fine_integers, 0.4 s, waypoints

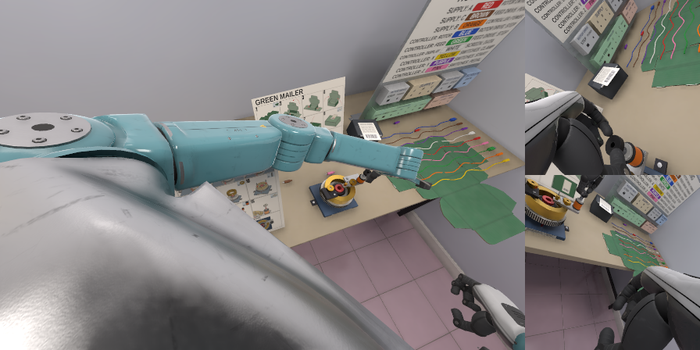R 339 -330 162, 0 0 -100, 98 20 0, 16, tips 16 25 107, 17 69 107, 6 43 74. L 574 -37 150, 0 0 -100, -94 -33 0, 10, tips 17 -30 107, 18 -67 107, 6 -43 74. Base. Head 39 58. Camera 85 42 673, 41 33 -85, 63 -78 0
33937,-33001,16228,19861,24315,-40,1597,1645,2531,10653,1708,6916,10736,630,4339,7413,57407,-3736,14973,-25584,18167,-23,1012,1722,-2997,10673,1761,-6692,10737,576,-4327,7431,0,0,0,6806,10167

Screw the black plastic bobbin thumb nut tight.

33966,-32935,16232,19863,24314,-58,1570,1641,2532,10656,1774,6862,10736,632,4333,7382,57454,-3647,14907,-17144,26311,88,0,1818,-3621,10318,1862,-5827,10428,596,-4324,6962,2,9,0,6804,10166
